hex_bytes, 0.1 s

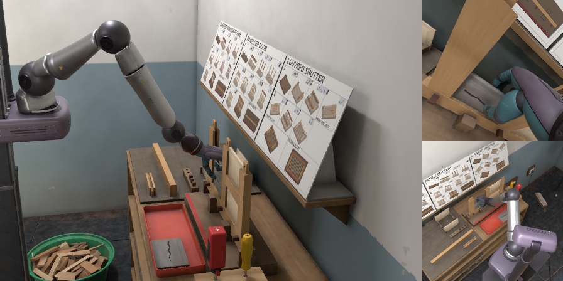R 46 710 1567, 24 97 5, 94 -25 23, 26, tips 15 27 124, 23 67 125, 6 68 125, -10 40 66, -21 39 59. Camera 1653, 1 35 94, 100 -3 0

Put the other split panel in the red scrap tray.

800800800800800800E878028277E78008008007F87F4800800800800800800800
